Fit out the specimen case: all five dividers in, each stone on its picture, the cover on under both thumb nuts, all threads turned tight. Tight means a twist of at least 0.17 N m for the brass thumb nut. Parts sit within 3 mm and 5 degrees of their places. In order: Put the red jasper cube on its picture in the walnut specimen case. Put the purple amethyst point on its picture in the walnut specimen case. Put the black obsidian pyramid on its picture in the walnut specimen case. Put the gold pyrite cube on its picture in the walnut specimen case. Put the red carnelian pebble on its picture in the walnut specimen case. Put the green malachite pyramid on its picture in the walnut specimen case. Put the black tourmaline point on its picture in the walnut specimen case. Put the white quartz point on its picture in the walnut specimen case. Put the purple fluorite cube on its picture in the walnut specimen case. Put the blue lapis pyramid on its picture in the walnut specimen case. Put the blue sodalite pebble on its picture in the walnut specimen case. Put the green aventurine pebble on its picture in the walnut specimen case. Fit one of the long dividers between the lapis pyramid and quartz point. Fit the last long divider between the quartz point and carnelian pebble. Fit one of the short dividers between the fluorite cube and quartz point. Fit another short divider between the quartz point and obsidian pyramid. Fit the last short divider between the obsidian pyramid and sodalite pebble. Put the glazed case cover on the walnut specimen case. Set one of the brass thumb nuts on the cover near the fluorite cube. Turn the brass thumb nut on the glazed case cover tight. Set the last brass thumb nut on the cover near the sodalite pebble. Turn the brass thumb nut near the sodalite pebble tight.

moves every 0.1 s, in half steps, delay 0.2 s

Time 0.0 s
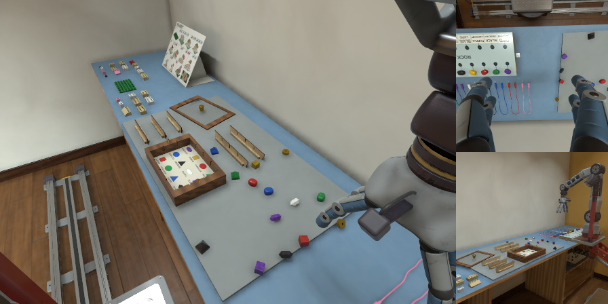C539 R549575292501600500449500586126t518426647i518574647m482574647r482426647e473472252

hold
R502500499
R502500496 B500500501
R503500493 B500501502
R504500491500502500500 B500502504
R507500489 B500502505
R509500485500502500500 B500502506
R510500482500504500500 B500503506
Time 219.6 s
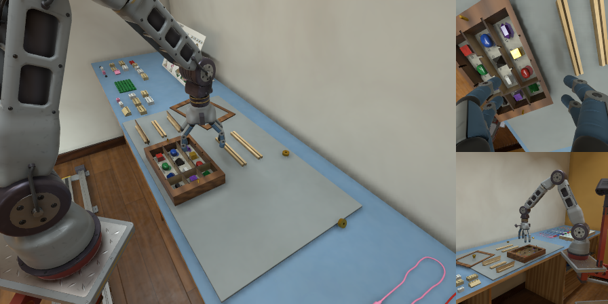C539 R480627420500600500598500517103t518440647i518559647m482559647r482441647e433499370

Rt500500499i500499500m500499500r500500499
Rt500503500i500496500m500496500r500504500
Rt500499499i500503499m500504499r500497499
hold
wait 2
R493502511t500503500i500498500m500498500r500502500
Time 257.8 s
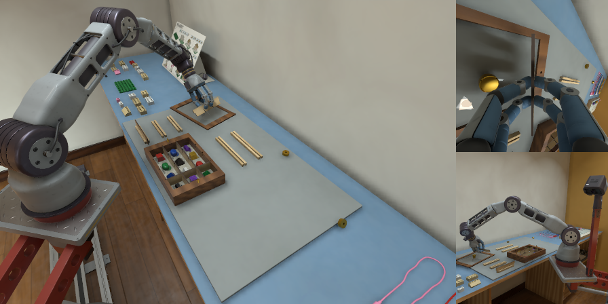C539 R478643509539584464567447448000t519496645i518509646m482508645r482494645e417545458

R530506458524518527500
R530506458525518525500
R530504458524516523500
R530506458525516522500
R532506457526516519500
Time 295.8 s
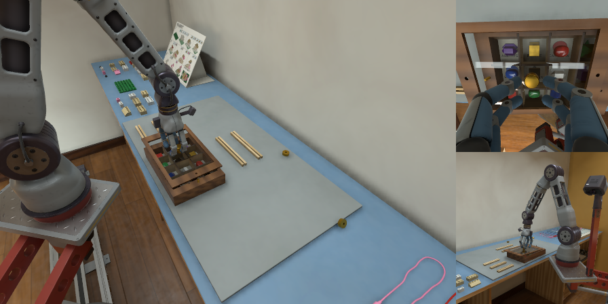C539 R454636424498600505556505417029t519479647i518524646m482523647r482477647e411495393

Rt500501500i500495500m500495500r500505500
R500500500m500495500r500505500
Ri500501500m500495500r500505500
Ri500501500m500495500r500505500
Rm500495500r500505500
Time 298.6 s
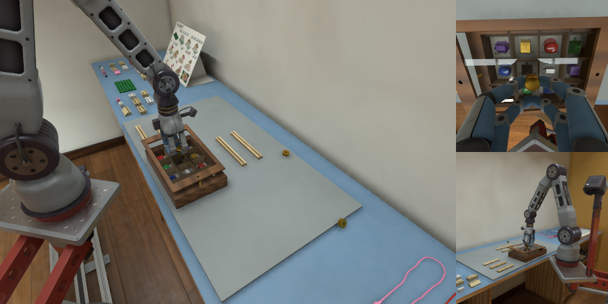C539 R456632417501600501554501416018t519484646i518518646m482504645r482495645e408493389

hold
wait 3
R500496500
R498492501
R498488501
R498486501
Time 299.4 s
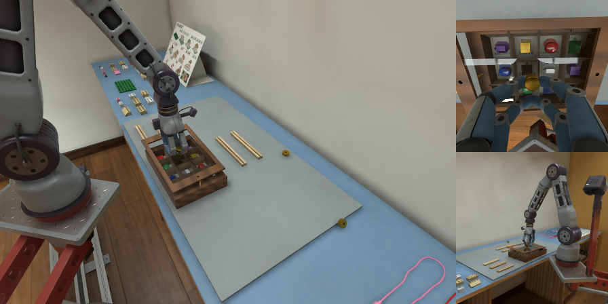C539 R456632417501600501554501416018t519484646i518518646m482504645r482495645e407493388

R500490500
R500496500
hold
hold
hold
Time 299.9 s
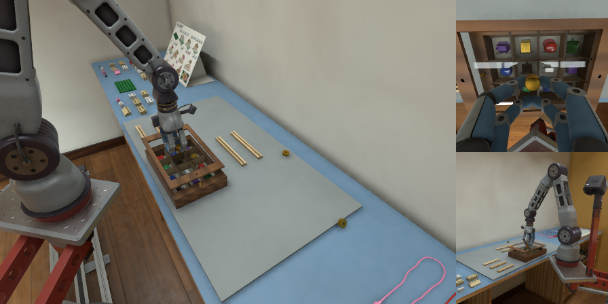C539 R456629417501600501554500416018t519484646i518518646m482504645r482495645e406492388

hold
hold
R506498491
R515498479
R526498462
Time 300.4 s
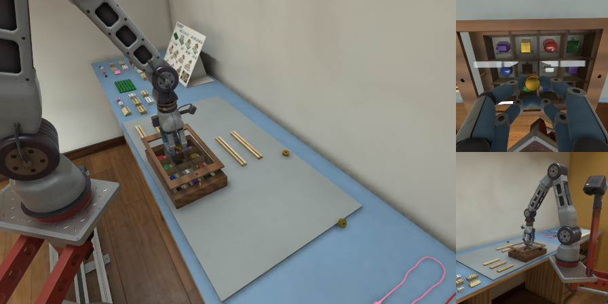C539 R456630417501600501554500416018t519484646i518518646m482504645r482495645e406492387

R536498449
R547498433
R556498420497500499500
R562498411
R564498410
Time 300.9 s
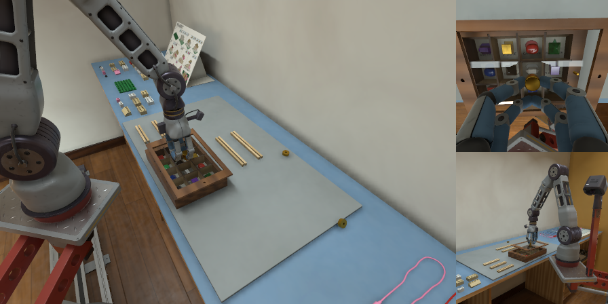C539 R466629404501600501554500416018t519484646i518518646m482504645r482495645e411493382

R563498409
R563498409497500499500
R566498409
R566498409
R564498410497500499500
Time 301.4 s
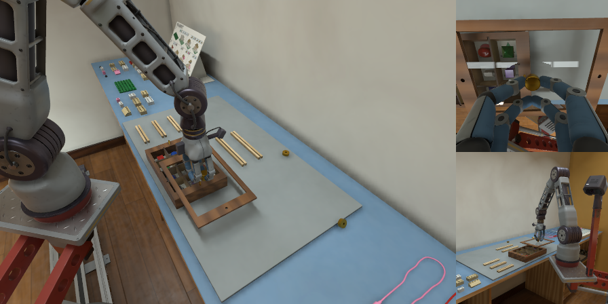C539 R485629377500600499554499416018t519484646i518518646m482504645r482495645e422496374

R562500411
R554508421
R545518436
R530534458
R517546475497500499500
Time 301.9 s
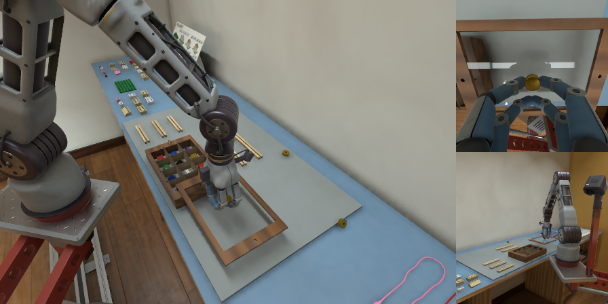C539 R499630356500600498554499416018t519484646i518518646m482504645r482495645e433503364

R507556489
R504558495
R501548497t500527486i501460475
R500530500
R498514501
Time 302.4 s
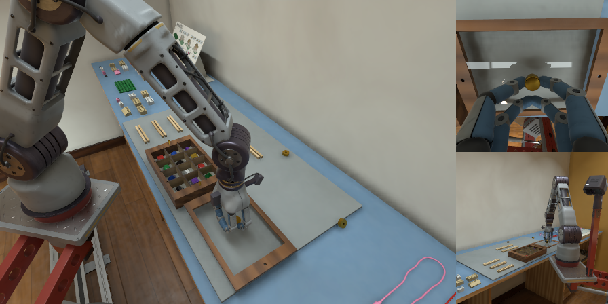C539 R503645351500600497554498416018t519484646i518518646m482504645r482495645e443510362

hold
hold
hold
hold
hold
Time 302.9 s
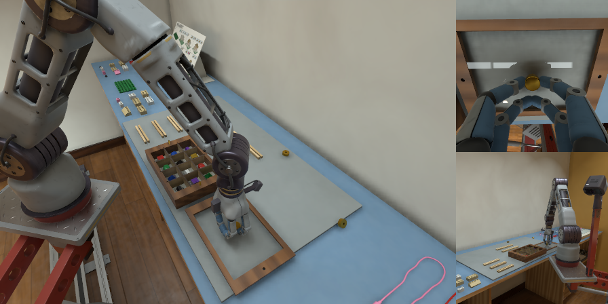C539 R503647351500600497554497416018t519484646i518518646m482504645r482495645e444511361

hold
R500500500
R500504500
R500506500
R500508500
R500506500
R500504500
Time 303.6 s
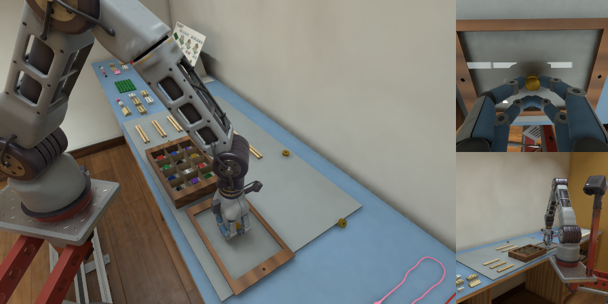C539 R503648351500600497554497416018t519484646i518518646m482504645r482495645e445512361

R502502499
R502502499
R500502500
R500498500
hold
hold
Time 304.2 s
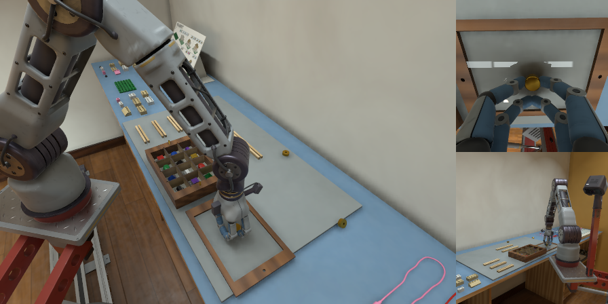C539 R503649351500600497554497416018t519484646i518518646m482504645r482495645e446512361

hold
hold
hold
hold
R500500500
R500502500
R500504500
R500498500
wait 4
Rt499527487i501460475
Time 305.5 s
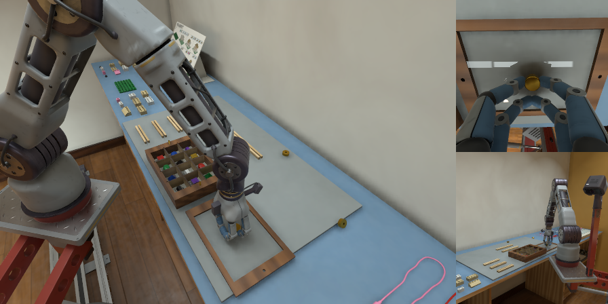C539 R503649351500600497554497416022t519482646i518520646m482507646r482493646e446512361

R500500500t500518492i501472486m500475485r500525485
Rt500504498i500493497m500494497r500506497
Rt501500500i500501500m500501500r500500501
Rt500499500r500499500
hold
Rt500500499i500500499m500500499r500500499
Rt500497500i500503500m500502500r500497500
Rt500492500i500507500m500510500r500490500
Rt500489500i500510500m500516500r500483500
Rt500493500i500507500m500516500
Rt500498500i500502500r500490500
Rm500506501r500495501
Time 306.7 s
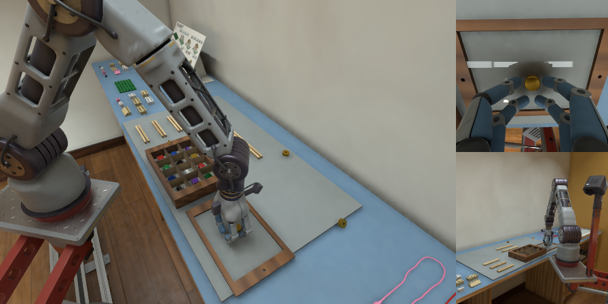C539 R503649351500600497554497416041t519472646i518529646m482520646r482479646e446512361

Rt500502501i500497501
Ri500497500
hold
hold
R500490500
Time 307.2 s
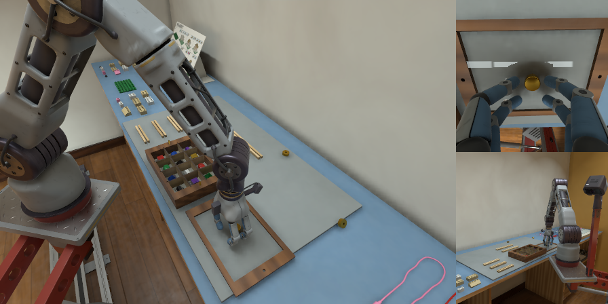C539 R503649351500600497554497416037t519473647i518526647m482526647r482474647e446512361

R500478500
R500474500
R500478500
R500486500
hold
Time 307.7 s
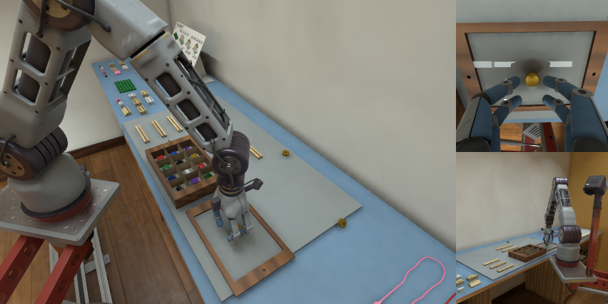C539 R503644351501600497554497416036t519474647i518526646m482526647r482474647e443510362

hold
hold
R493494511t499505500i500497500m500496500r500504500
R483488525500498500500t499506500i500495500m500495500r500505500
R469482545500496500500t500506500m500495500r500505500
R459478563500494500500t500505500i500495501m500495500r500505500
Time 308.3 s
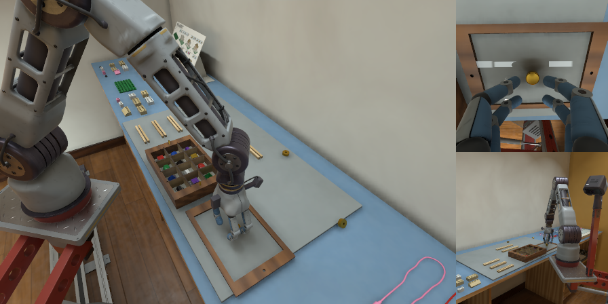C539 R502643353500600497554497416033t518476647i518525646m482524647r482476647e441508363

R450474578500492500500t500502500i500499500m500498500r500501500
R444474584501490502500t500506498i500493498m500492498r500508498
R442478588501488502500t500501500i500498500m500499500r500502500
R442484588503486501500
R441486591503486501500m500502501
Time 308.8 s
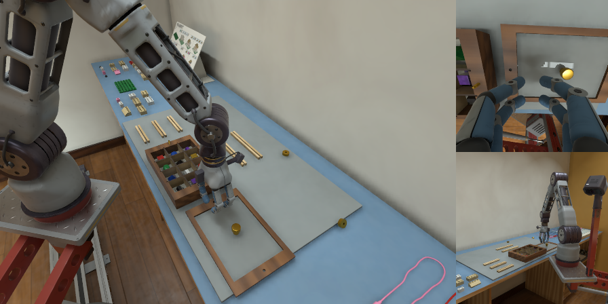C539 R489637372500600497560497420018t518484646i518518646m482517646r482483646e429500374

R440486589503486501500t500499500
R440486589501488502500
R442486588501488502500
R443488590503486501500
R443488590504486502500
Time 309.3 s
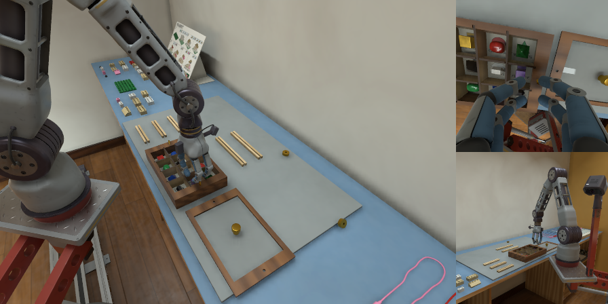C539 R471633398501600498570498429020t518482647i518519647m482518647r482483647e416495383

R441486591504488502500
R442486588501488502500
R445488582501490502500
R453490572503494501500
R466492555503496501500
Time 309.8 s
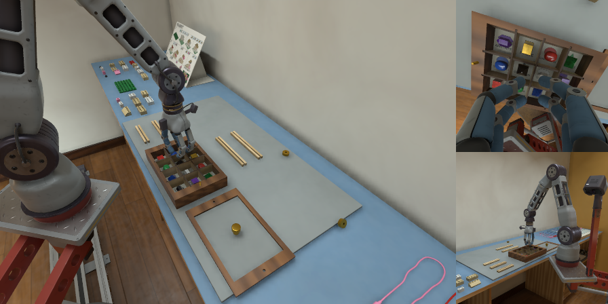C539 R456629422500600499578499438020t518482647i518519647m482518647r482483647e407493390

R477494535
R490498518
hold
hold
R500500500
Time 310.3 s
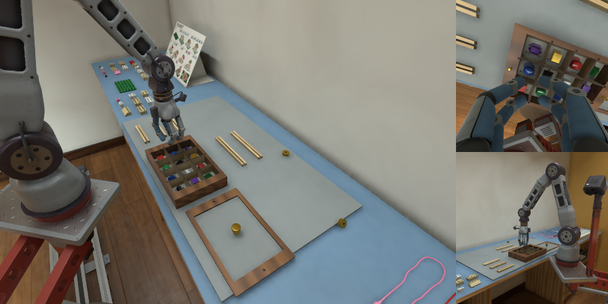C539 R450628431500600500579500439020t518482647i518519647m482518647r482482647e404492393

hold
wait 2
Rt500503500i500499501m500499501r500500501
Rt500516501i500499504m500499504r500501504
Rt500537497i500494507m500494507r500506507
Rt500548488i500494507m500494507r500506507
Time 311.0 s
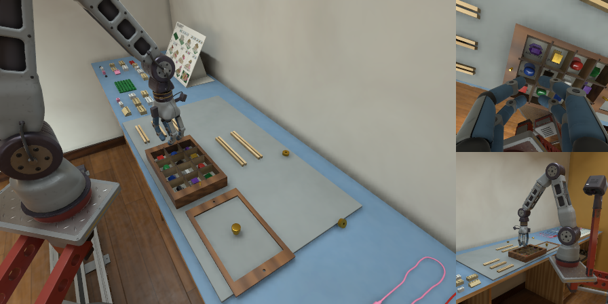C539 R450628431500600500579500439016t518487647i518519648m482518648r482482648e404492393

Rt500542483i500492504m500492504r500507504
Rt500527485i500491501r500506501
Rt500519487i500486499m500495500r500505500
Rt499510493i500490499m500496499r500504499
Rt494505494i500476491m500488490r500512490
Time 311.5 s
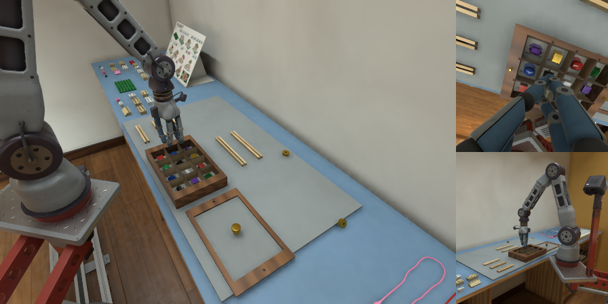C539 R450628431500600500579500439000t518522644i518531658m482510655r482490655e404492393

Rt490493499i500477475m500495476r500508476
Rt485479502i500479458m500499460r500499461
Rt488483501i500486460m500505461r500494461
Rt495489500i500493470m500504476r500495476
Rt497494500i500504491
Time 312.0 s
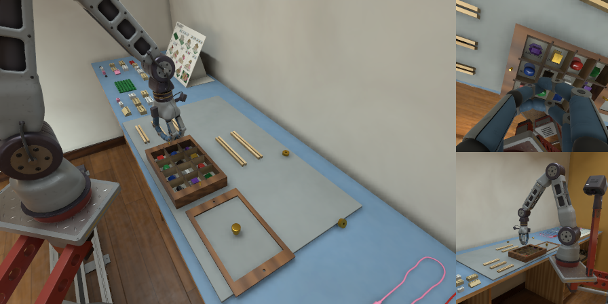C539 R450628431500600500579500439000t503504646i518508622m482507621r482493621e404492393

Ri500504497m500503496r500498496
Rt498499500i500502497
R500506500t499500501m500501497
R500518500i500500497
R500536500
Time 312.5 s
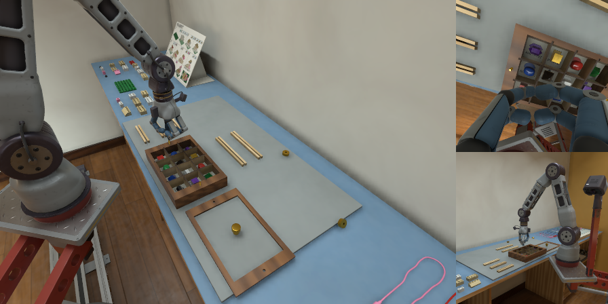C539 R450629431500600500579500439000t500500646i518512610m482511608r482489609e404493393

R500554500i500499499
R500556500
R500542500
R500524500
R500512500
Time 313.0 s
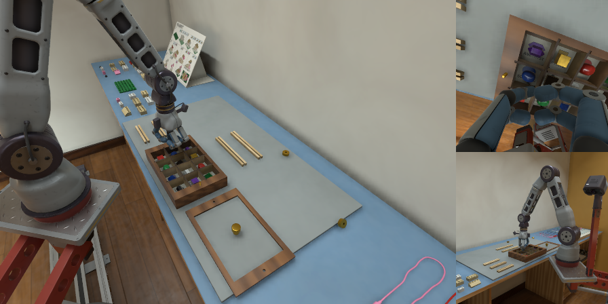C539 R450640431500600500579500439000t500500647i518511608m482511608r482489608e413497400

hold
hold
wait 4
R500506500
R500514500
R500518500
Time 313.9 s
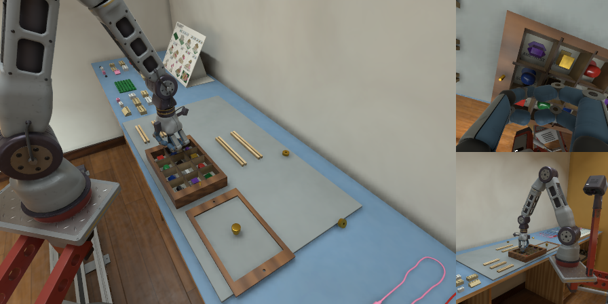C539 R450642431500600500579500439000t500500647i518511608m482511608r482489608e414498401

R498518501
R498514501
R500508500
hold
hold
